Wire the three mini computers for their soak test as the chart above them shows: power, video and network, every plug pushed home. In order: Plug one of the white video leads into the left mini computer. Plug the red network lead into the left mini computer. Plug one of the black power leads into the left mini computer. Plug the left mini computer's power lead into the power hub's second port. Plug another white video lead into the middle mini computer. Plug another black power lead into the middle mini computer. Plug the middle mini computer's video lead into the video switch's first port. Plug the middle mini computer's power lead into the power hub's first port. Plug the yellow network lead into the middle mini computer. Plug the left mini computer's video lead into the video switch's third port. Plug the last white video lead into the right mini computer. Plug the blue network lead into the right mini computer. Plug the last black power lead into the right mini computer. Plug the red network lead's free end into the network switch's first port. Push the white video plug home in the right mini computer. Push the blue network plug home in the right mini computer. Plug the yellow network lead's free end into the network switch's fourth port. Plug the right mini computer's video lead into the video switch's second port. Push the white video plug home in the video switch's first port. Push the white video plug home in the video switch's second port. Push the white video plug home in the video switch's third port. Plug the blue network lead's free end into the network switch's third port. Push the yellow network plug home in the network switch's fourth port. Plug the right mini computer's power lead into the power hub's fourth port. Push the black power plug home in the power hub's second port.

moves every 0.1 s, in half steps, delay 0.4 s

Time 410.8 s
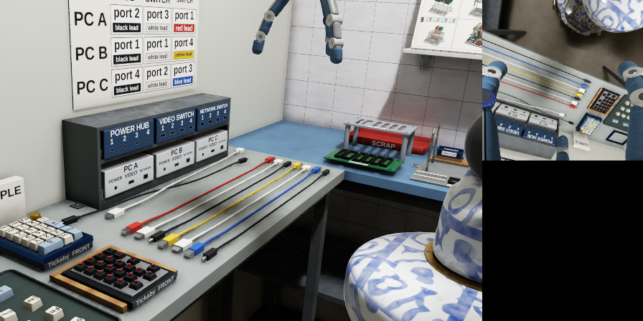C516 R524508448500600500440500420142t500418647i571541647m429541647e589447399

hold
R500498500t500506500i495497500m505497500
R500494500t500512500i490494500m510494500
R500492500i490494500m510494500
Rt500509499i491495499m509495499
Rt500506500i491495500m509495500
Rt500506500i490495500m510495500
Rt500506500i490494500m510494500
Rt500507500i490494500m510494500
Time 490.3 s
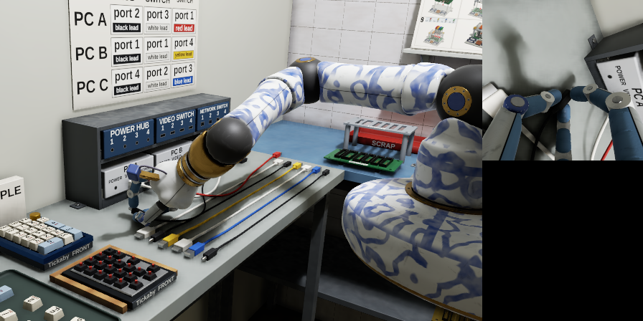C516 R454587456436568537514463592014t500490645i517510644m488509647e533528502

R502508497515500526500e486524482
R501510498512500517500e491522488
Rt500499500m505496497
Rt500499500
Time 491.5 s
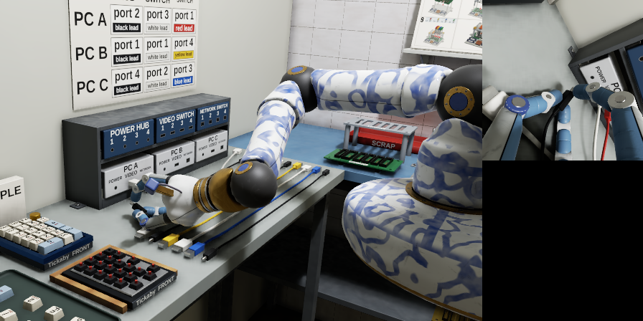C516 R454586455421541545526456586017t500490645i521512645m487510647e530532499

R484506511
R493510502
R500510500
R500508500
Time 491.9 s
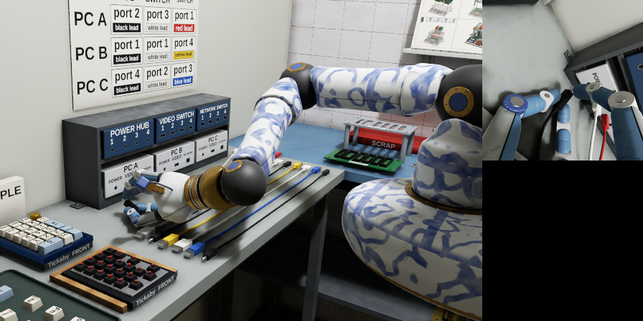C516 R449585458421539546526454585018t500489646i521512645m487509647e529530498

Rm501497499
hold
hold
R502502501496498495500t500501500m500498500
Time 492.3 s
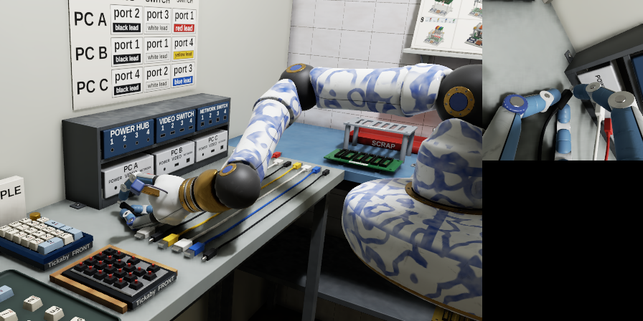C516 R448587459420539546526454585018t500489646i521512645m488509646e529531498

R500500503493496490500t500501500m500501500
R500500503491494486500t500499500i501501500m499500500
R500498503491494486500t500498500i502501500m497501500
R500498503491494486500t500497500i503502500e517490518
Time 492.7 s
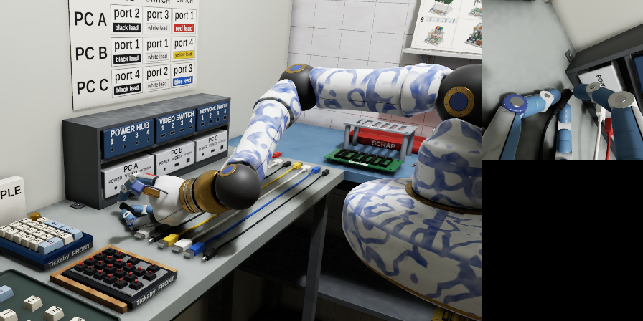C516 R448587459421541546525454585018t500488646i521512645m489510646e529531498

R500498503492496487500t500497500i501501500m497501500
R499498502t500497500i499499500
Ri497498500m499500500
Rt500497501i496498500
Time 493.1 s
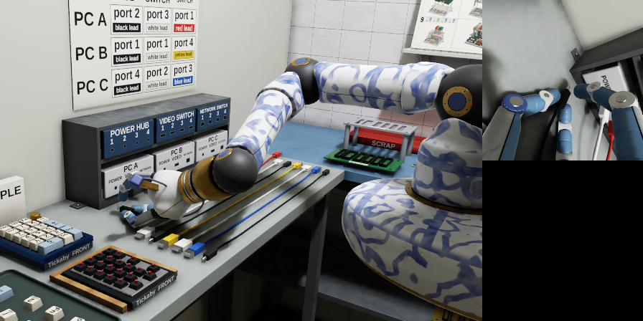C516 R448587459424551540517457589021t500487646i522513645m487511646e532528502

Ri496498500
Ri496498500
Ri496497500
R500500500500498500500t500497501
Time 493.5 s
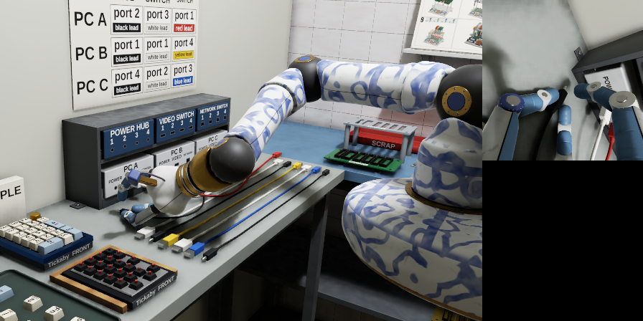C516 R448587459425554538515458590022t500486645i521512645m486512646e533527502

R500502500500492497500
R500504503498486496500
hold
hold
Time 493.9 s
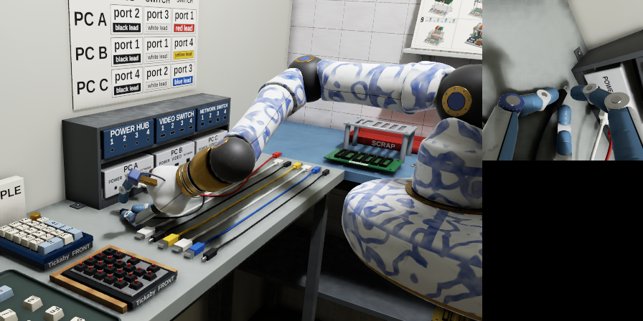C516 R448587459425554538515458590019t500485646i516509645m485511646e533527503

R501506498501498498500
Rt500499502i500501501m501497500
Rt500502501i498499501m502495500
R500504500498500499500
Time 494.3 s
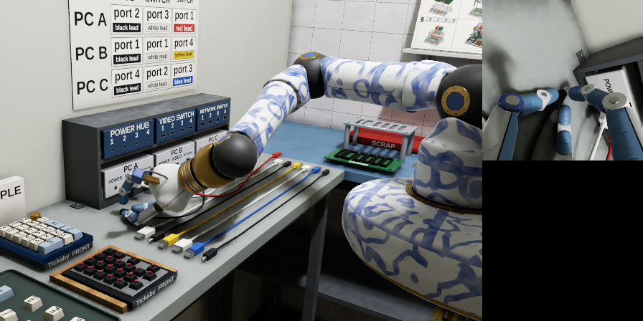C516 R448587459423555533509459591018t500485645i516508645m486511646e535525505

Rt500503501i497498500m503496500
Rt500497501i496498500m498499500
hold
Ri497498501
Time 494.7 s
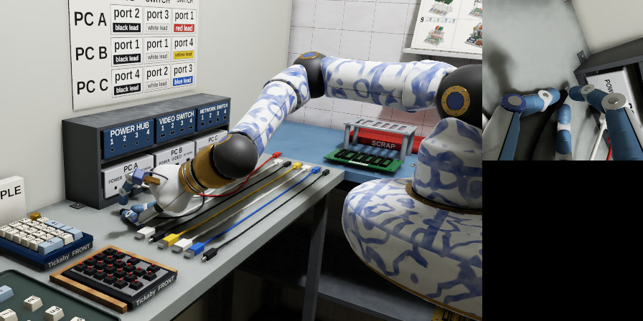C516 R448587459423556532508458591014t500488646i515508646m488509646e536525505

Ri496498500
Ri496498500
Ri495497500
Ri496498500
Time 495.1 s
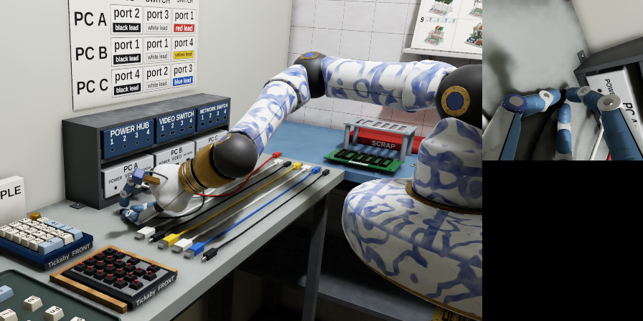C516 R448587459423556532508459591011t500488645i511506646m488510646e536525505

Ri496497500
Rt500501500i497498498m502496499
hold
Rt500502500i497499498m503496499
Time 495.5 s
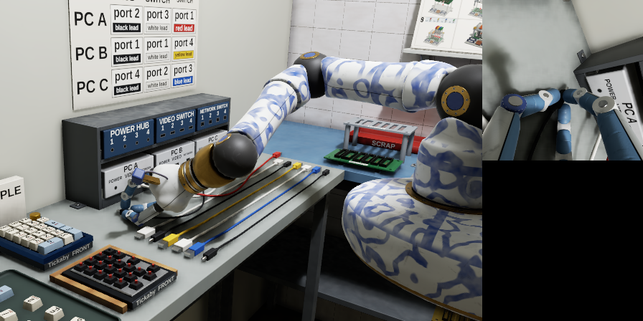C516 R448587459423556532508459591008t500488645i507504647m488510646e536525505

hold
Ri498499499
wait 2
Rt500504498i495497496m506494496
R500502500t500508496i490494493m511491493
R500498500t500510495i489493492m513490492
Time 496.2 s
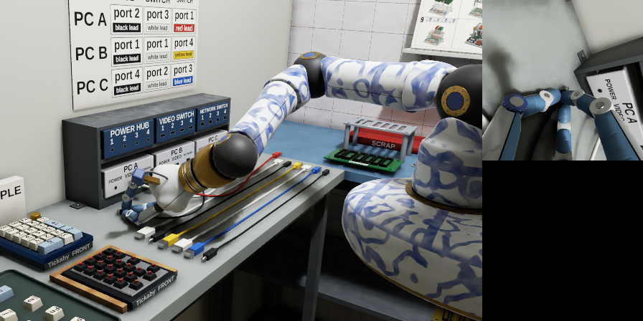C516 R448587459423556532508459591004t500489646i504503645m489509646e536525505

R500494500m513490492
R498492499t500508496i492495495m510492494
R500490500t500506497i496498498m508493495
R500488500
R500488500i497498498m508492495
R500492500t500507496
hold
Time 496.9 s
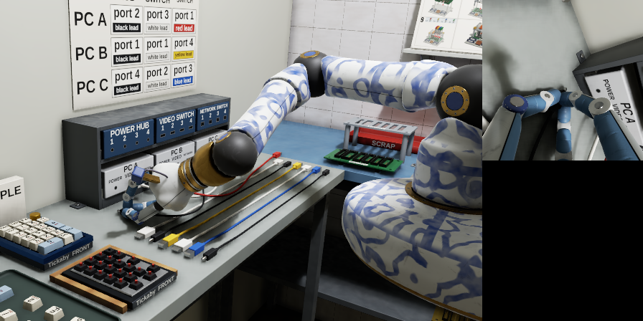C516 R448586459424556532508459591002t500489645i502501644m489509646e536524505

hold
hold
R498494509504506505500
R497490518506514512500i497499499
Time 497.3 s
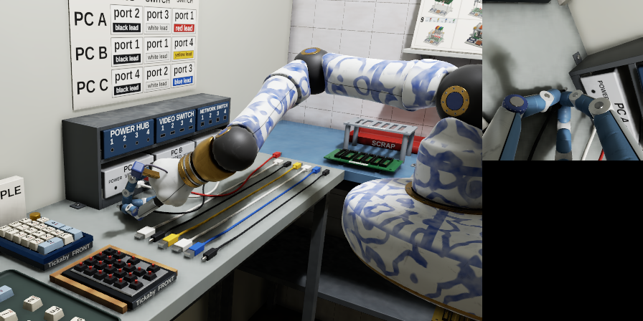C516 R448584459424556532508459591003t500489646i503501644m489508646e536523505

R496488522508518513500
R498488523506516512500t500508496m509491494e493514492
R496488525504510508500m508491494
R498488523
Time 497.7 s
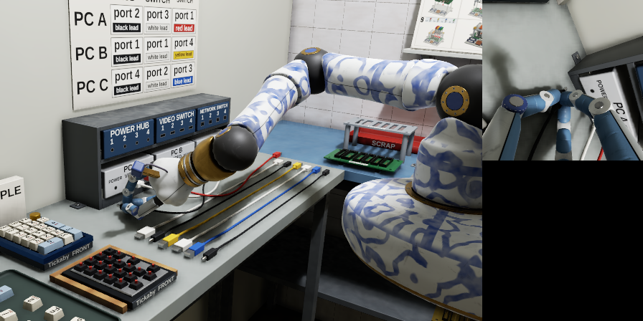C516 R448583461423554535511458590003t500489645i503501644m489508646e535524504

R499492514502502501500
hold
hold
R495498506499498502500
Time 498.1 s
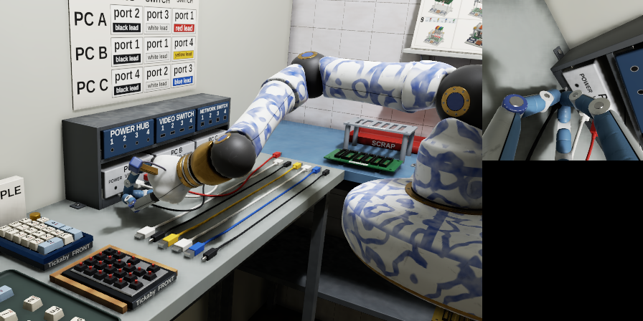C516 R447581466423547544523456587003t500489645i503501645m489508646e535525504

R489498512499496502500
hold
R498498503
hold
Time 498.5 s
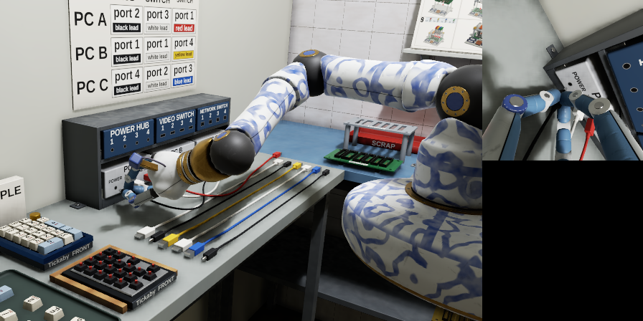C516 R447580467423546544523456587003t500489645i503501645m489508646e536524505

hold
R496500502498500499500
R490500503497502498500
R492498504497502498500
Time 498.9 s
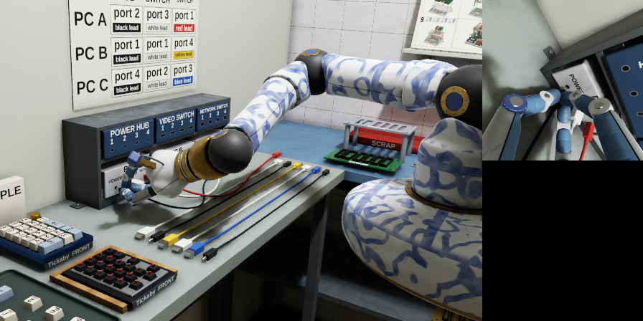C516 R446580469422546543522456587003t500489645i503501645m489508646e536524506

R493500502t499509495m509490493
R495500504t499510495i497498498m510489493
Rt499511493i496497497m512488491
Rt499512493i495497497m513488491
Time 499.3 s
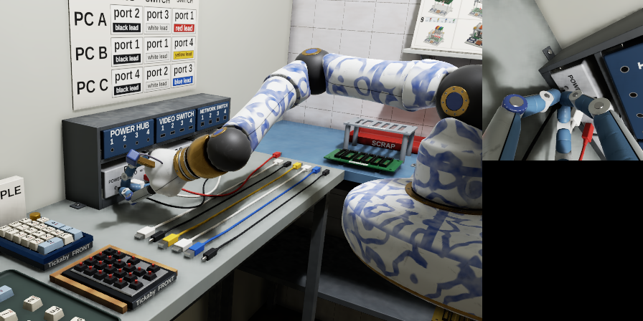C516 R445580469423547543522457587003t500489645i503501645m489508646e536523505

Rt499512493
Rt499512494i496497498
R495500504
R492500507
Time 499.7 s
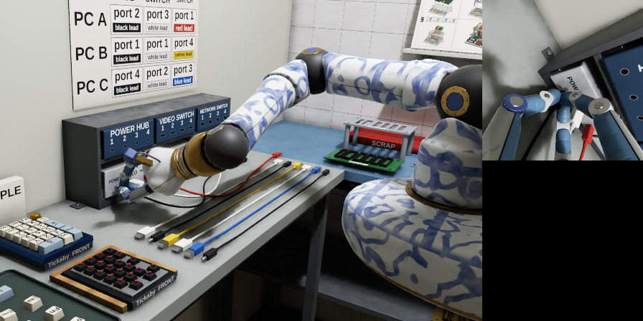C516 R444580469423548543522457588002t500489645i503501644m489508645e536523505

R491500508
R490502510
R491502508
hold
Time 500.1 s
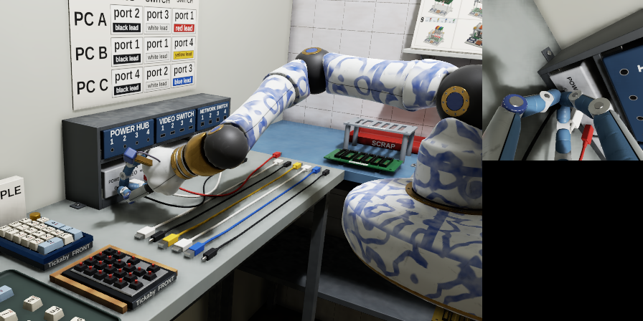C516 R444580469423548543522457588002t500489645i502501644m489507645e536523505

hold
R496502505t500506497i498499499m507494496
R500502503t500501500i499500500m501500500
Rt500499500i501500500m499500500
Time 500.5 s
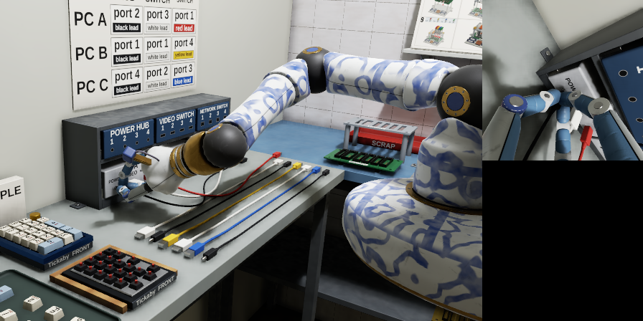C516 R444579470423548542522457588002t500489645i502501644m489507645e536523506

Rt500498500i502501500m499501500
Rt500498499i503501500m498500499
R500502500502500501500t500498499i503502500m498501499
R510504493505500506500t500493500i510506501m494503500e497514498
R520508487510500513500t500492501i512507502m493503501
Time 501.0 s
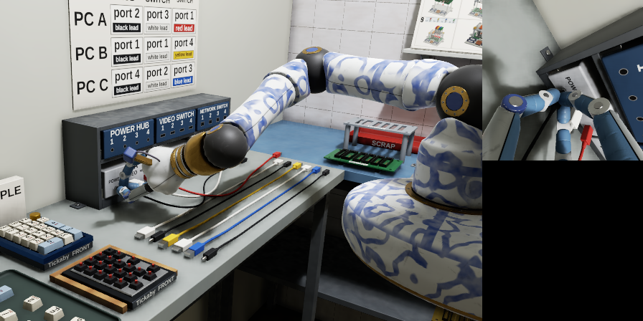C516 R444580470423548543522457588005t500487646i503501644m487509646e537523506

R521512486512500517500t500495502i511507502
R517512488510500517500t500499501m496501502
R512510491506500512500m500499502
Rm502499501
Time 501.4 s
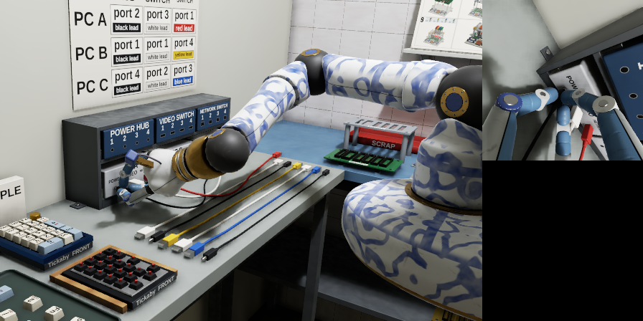C516 R446581469421543544524455586018t500481645i510505645m483510645e536525505

hold
Rm502499499
hold
R498500503
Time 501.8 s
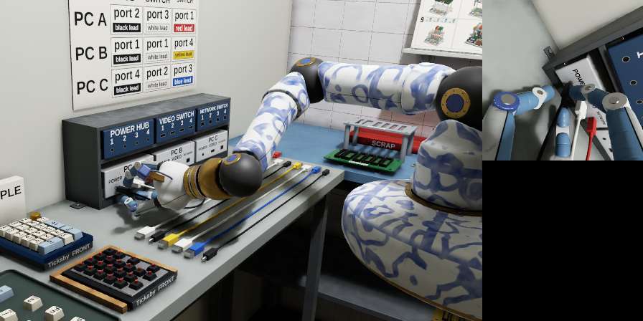C516 R448582467418534546528453584025t500480646i517509646m481511647e535528504

R498502506t500502500i498499500m503498500
Rt500505500i496498500m504498500
Rm504498500
Rt500505500i496498500m505497500
Rt500505500i496498500m504497500
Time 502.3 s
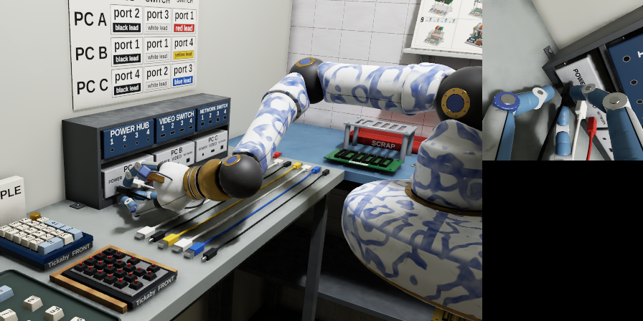C516 R448583468418534546528453584023t500480646i517509646m483510647e535528504

Rt500505500i496498500m504497500
Rt500505500i496498500m505497500
Rt500505500i496498500m505498500
Rt500499500i500499500m505498500
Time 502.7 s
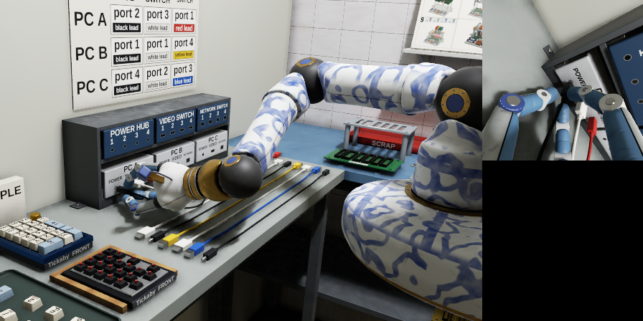C516 R448583468418534546528453584012t500486646i513507646m488507647e535528504

Rt500503499i496498498m504498498
Rt500507497i491495496m509495495
Ri492496496m507496495
Rt500505498i494496497m506497497
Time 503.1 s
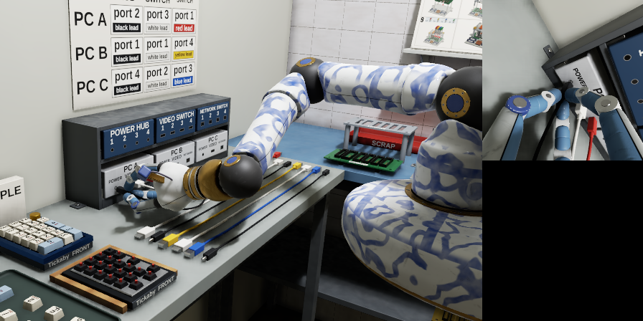C516 R448583468418534546528453584006t500490647i510506647m491505648e535528504

R496498502t500505498
R493496502i494496497
R490494503m507496496
R491496506t500506497i493496497m508496496
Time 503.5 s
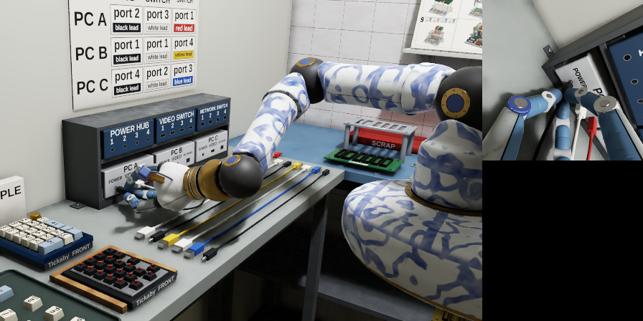C516 R448583468418534546528453584004t500490647i509506647m492505647e535528504

R491498506i493495496m509496495
Rt500507497
hold
hold
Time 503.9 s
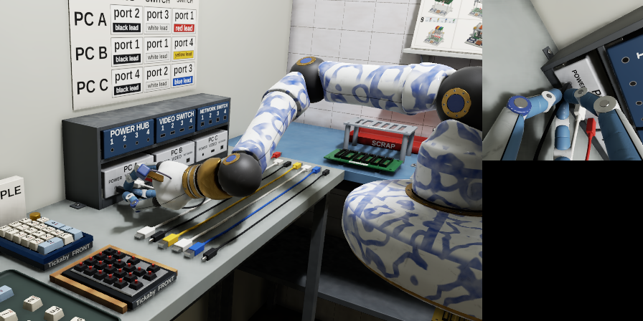C516 R447582468418534546528453584004t500490647i509505647m492504647e535528504

R494500508
R493502510
R492500511
R490498510
R487498510
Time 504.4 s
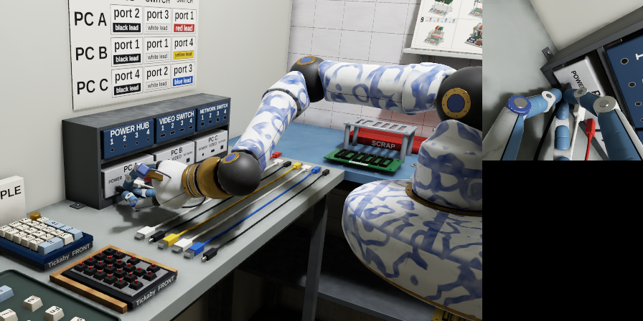C516 R447582468418534546528453584004t500490647i508505646m491504647e535528504

R487498510
R487498510
R491496508
R491496508
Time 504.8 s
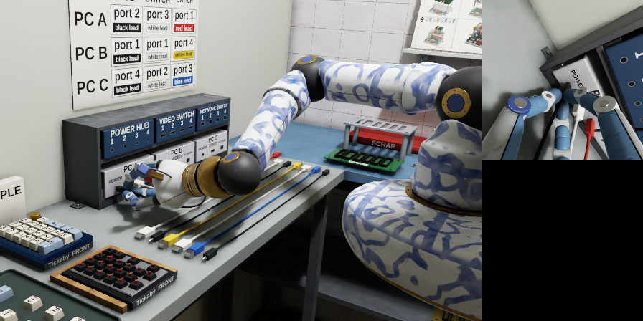C516 R447581468418534546528453584004t500490647i508505646m491504647e535527504

R491496508
hold
R491500508502502501500
R491502508
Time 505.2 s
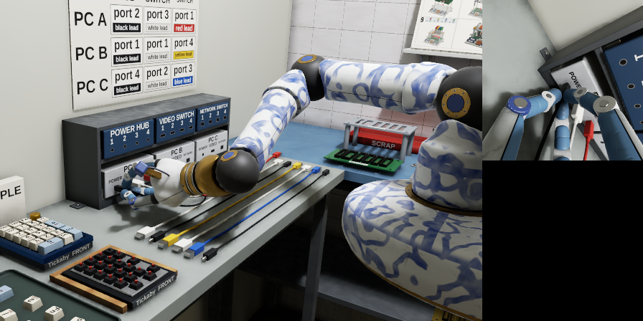C516 R446581469418534546527453584004t500490647i508505646m491504647e535527504

R491502508
R491502508
hold
hold
